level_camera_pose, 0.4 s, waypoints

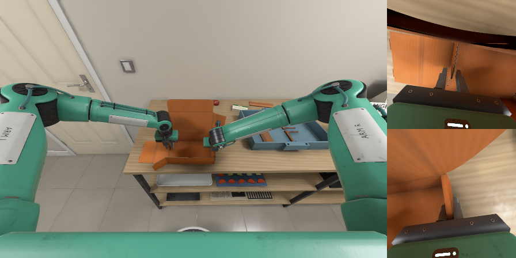R 107 611 455, 0 90 44, 100 0 0, 9. L -135 590 437, 0 100 7, 100 0 0, 22. Base. Head 0 46. Camera 1495, 0 72 70, 100 0 0
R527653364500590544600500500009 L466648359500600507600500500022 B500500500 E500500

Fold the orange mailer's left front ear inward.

R527656364501588547600499499000 L463633336500599515600500500022
